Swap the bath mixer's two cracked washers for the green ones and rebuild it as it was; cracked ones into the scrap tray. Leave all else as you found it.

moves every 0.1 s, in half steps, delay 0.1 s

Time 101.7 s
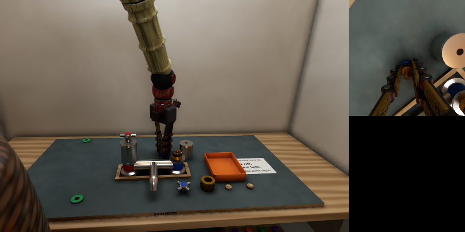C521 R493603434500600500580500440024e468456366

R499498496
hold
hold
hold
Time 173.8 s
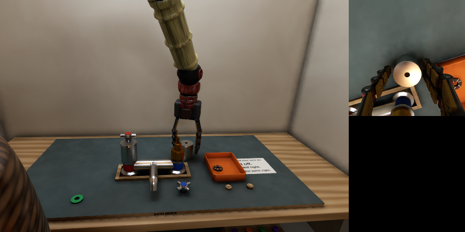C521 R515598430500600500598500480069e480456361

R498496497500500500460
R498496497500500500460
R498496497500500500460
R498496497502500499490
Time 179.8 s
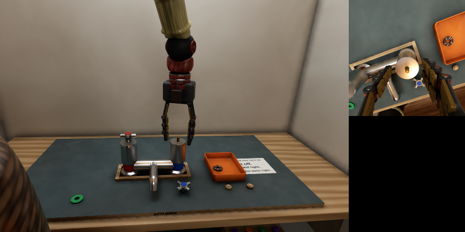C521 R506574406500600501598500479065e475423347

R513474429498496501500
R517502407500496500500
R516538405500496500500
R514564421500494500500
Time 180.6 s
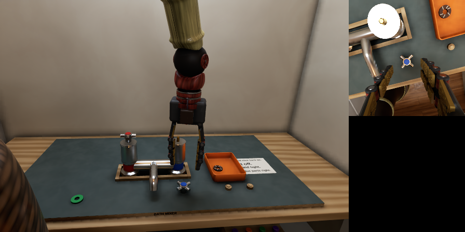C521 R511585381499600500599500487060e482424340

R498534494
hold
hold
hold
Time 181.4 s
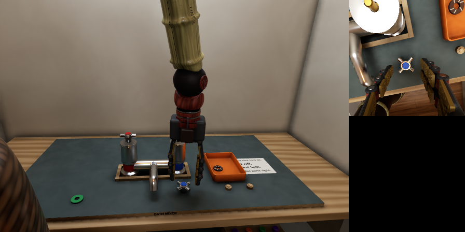C521 R512595380500600500600500492060e485431342

R493546497
R497538499
R498524497
hold
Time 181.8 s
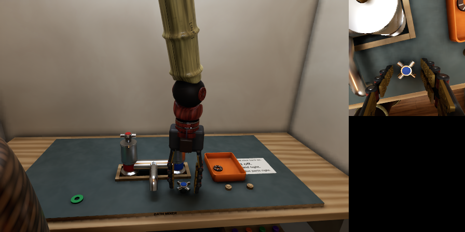C521 R511603381500600500600500492060e486438345

hold
R497494499500500500460
R497496499500500500460
R498496501500500500460
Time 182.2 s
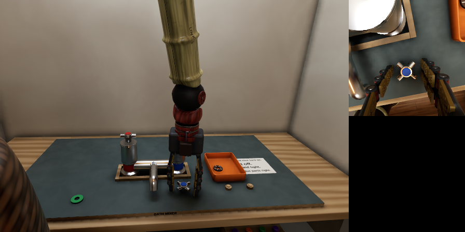C521 R511604380500600500600500492060e486439345

hold
R499496498
R498496497499500498460
R498496497499500498460
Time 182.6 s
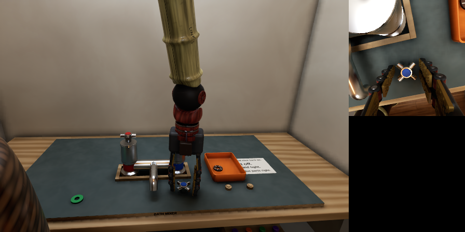C521 R511604381500600500600500492045e486439345

R497496499500500500460
hold
hold
hold
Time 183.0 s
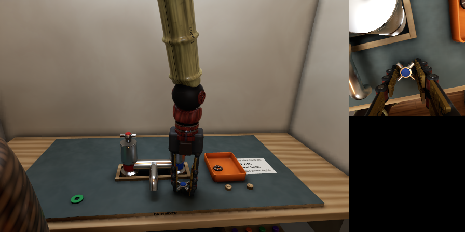C521 R511604381500600500600500492036e486439345

hold
hold
hold
R499468498502490499500
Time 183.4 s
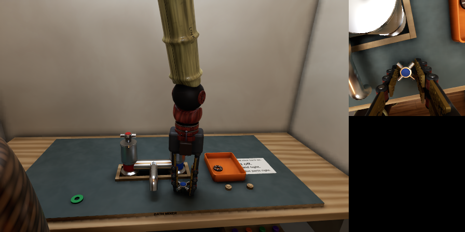C521 R511604381500600500600500492035e486439345

R497438499502478499500
R499410503500468500500
R496402501498464501500
R497396507500462500500
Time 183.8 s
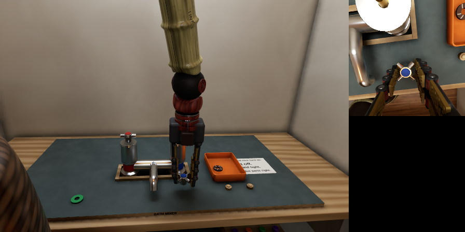C521 R511594381500600501600500504035e484431342

R496396512500462500500
R496400519497462499500
R494404523497460499500
R492410532498460501500
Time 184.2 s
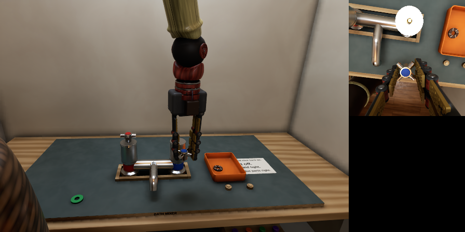C521 R511575383500600501595499530035e479416337

R491418540500462500500
R488434551500462500500
R488450561500462500500
R487472567498462501500
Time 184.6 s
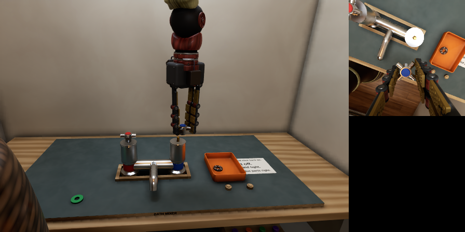C521 R509559391501600500584499555035e473408335

R486492569500464500500
R488512554500470500500
R490518536503478501500
R494514513503488501500
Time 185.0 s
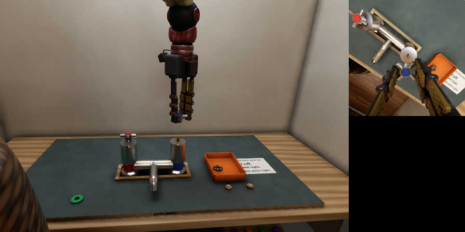C521 R507557405500600499568501574035e472412341

hold
hold
hold
hold
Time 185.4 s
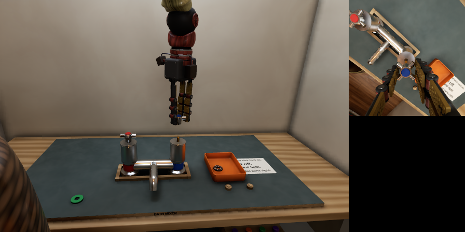C521 R507559406500600500564500577035e472413342

hold
hold
hold
R499496498
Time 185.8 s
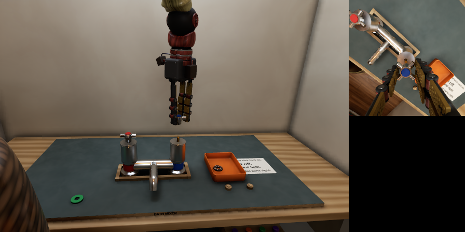C521 R507559407500600500564500577035e472414342

hold
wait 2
R497518495
R497538495
R498552494
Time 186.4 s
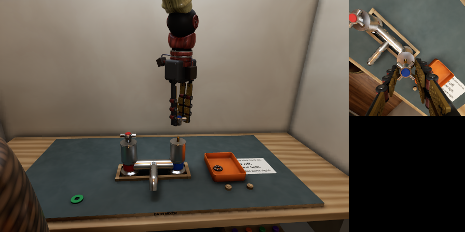C521 R506563406500600500564500577035e473416344

R499544498
R498532497
R498520497
R499514498
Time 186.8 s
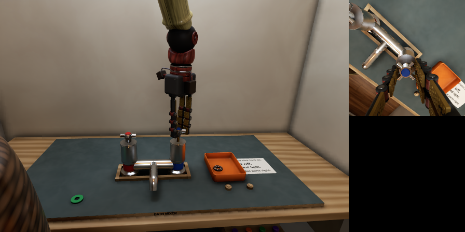C521 R507571406500600500564500577035e474421346

R498516497
R496512498
hold
hold
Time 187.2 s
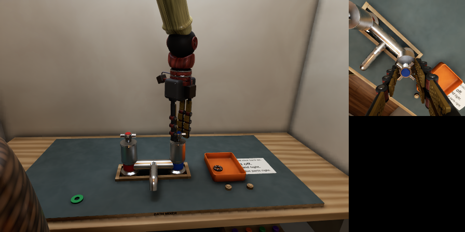C521 R507573406500600500564500577035e475423347

hold
R496508498
R496516498
R496524498
R496532498
R496534498
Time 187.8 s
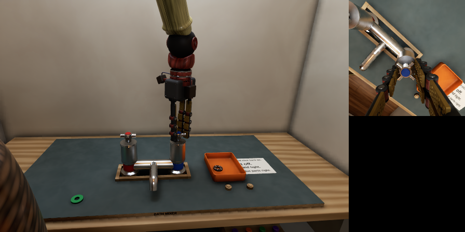C521 R507574406500600500564500577035e475424348

hold
hold
hold
R496520498500500500500
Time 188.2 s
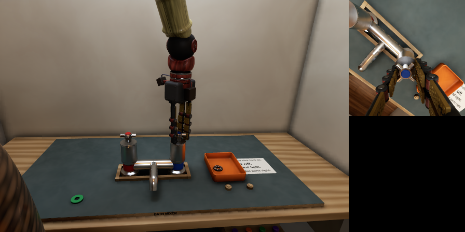C521 R507575406500600500564500577035e475425348

R496516498
R496508498
R496500498
R496494498
R496492498
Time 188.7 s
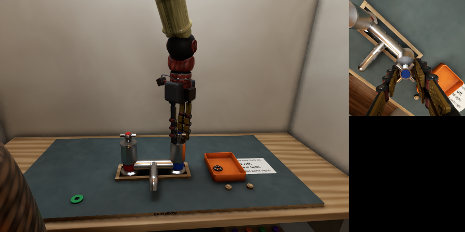C521 R507575406500600500563500577034e475425348

hold
hold
R496492498500500500519
hold
hold
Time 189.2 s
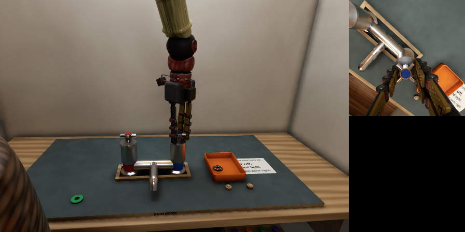C521 R507575406500600500563500577034e475424347

hold
hold
hold
hold
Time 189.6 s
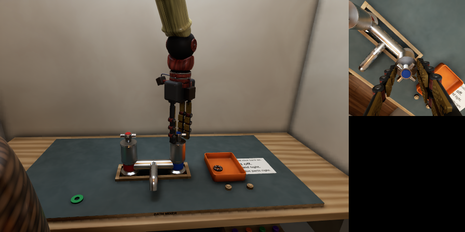C521 R507575406500600500563500577047e475424347

hold
hold
hold
hold
hold
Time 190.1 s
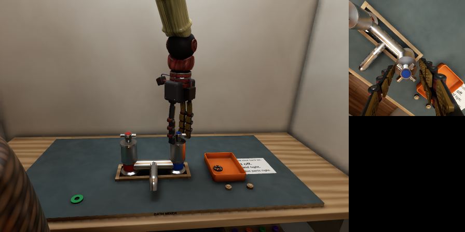C521 R507575406500600500563500577054e475424347

R498496497
hold
R498496497
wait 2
R498472497
R493448497500500500507
R480426499500502500500
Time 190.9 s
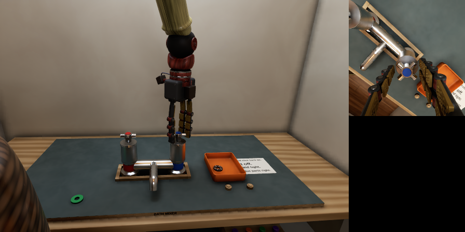C521 R507570406500600500563500577054e474420346

R458428494500504500500
R431440493500502500500
R408460492
R392478490498498501500
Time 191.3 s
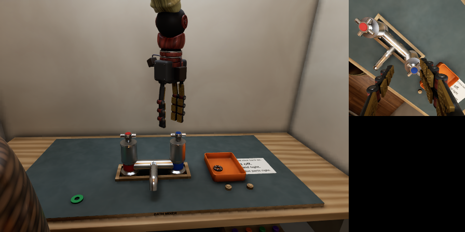C521 R497560405500600501565499576060e468412342

R391490491498496501500
R392500490498494501500
R400512490
R421526490
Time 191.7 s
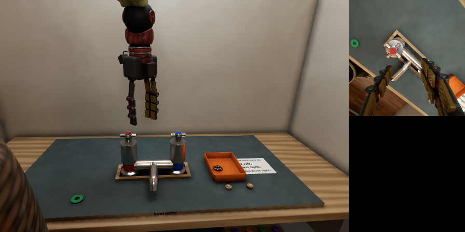C521 R476559404501600500562500578061e457407341

R451532494
R478524496
hold
hold
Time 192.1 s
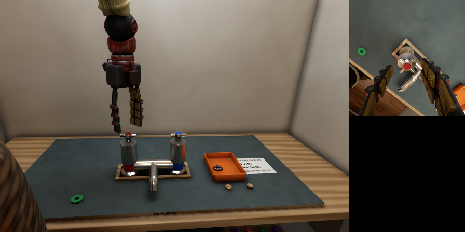C521 R466564403501600499562500578061e451409344

hold
hold
hold
hold
R503498498
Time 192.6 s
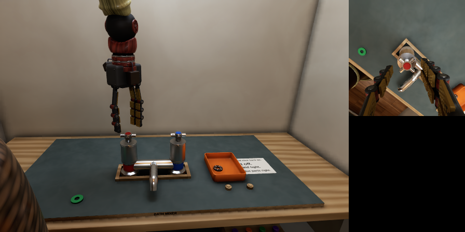C521 R466564403500600500562500578061e451409344

R503498498
hold
hold
R501516497
R502534496500502500500
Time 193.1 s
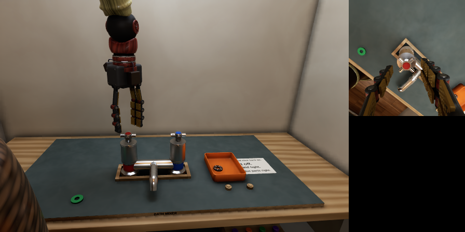C521 R467564403500600500562500578061e451409344

R502546496500504500500
R503540501
R501524497
hold
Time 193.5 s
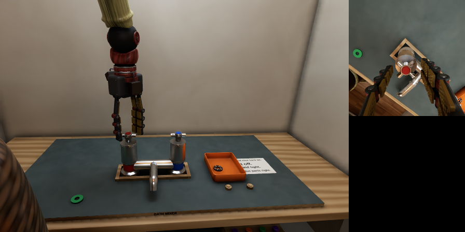C521 R467572403500600499564500577061e453415348

hold
R501496497500500500460
R501498497500500500460
R500498500500500500460
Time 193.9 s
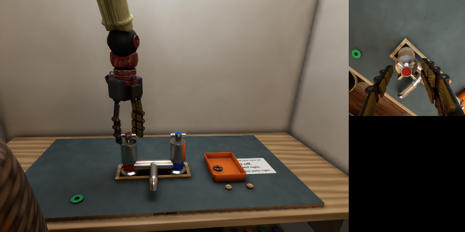C521 R467573402500600500564500577061e453415348

hold
hold
R501496497501500502460
R501496497503500501460
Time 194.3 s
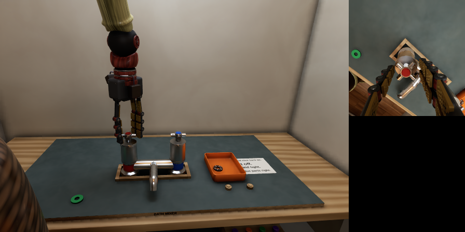C521 R467574403500600499564500577050e453416348

R501496497502500499460
R501498497500500500490
R501498497500500500490
R499498496500500500490
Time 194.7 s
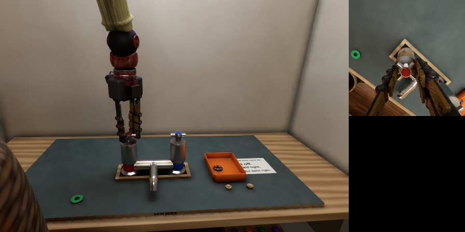C521 R467573403500600500564500577036e453415348

hold
hold
hold
hold
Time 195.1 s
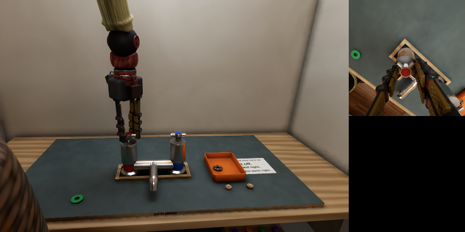C521 R467573403500600500564500577035e453415348

hold
R499486496
R499474496
R501462497
R500464500
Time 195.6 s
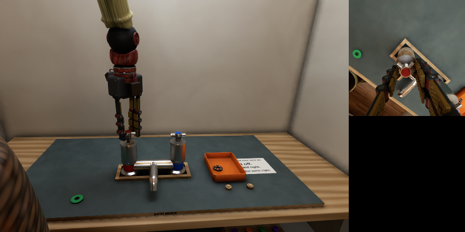C521 R467571403500600500564500577035e452414347

R503460515500502500500
R505458533500506500500
R509474564500510500500
R511504584498512501500
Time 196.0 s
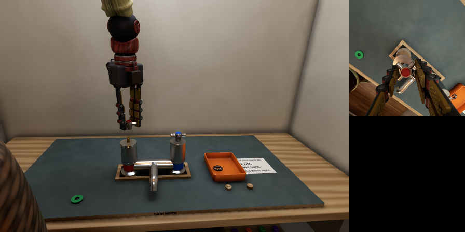C521 R468563407500600500566500575035e452410345

R511542589500512500500
R510574573502514499500
R505596547503514501500
R503600529504514499500
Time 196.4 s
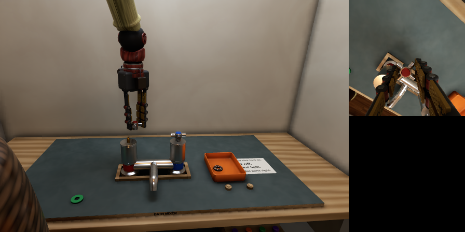C521 R470574423500600498573501569035e453423355

R502604513504516499500
R500602507504516499500
R499588503503512501500
R500568500502508499500
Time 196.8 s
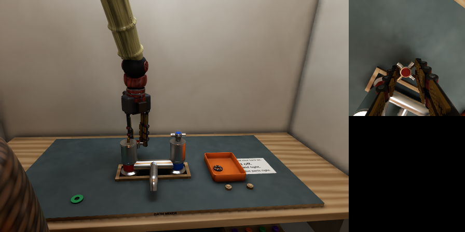C521 R470595427500600499579501561035e455440364

R502544499502506499500
R499526496502502499519
R501508497
hold
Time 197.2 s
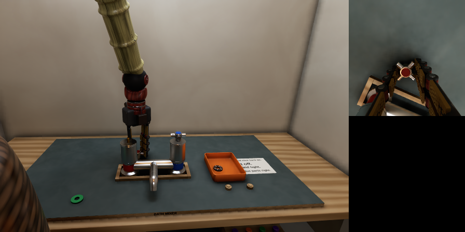C521 R470604427500600500581500559035e455449366

hold
hold
hold
hold
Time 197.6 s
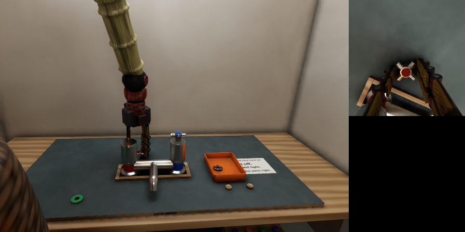C521 R470604427500600500581500559049e455450366

hold
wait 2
R499478498
R499456498500502500514
R501426497501506502500
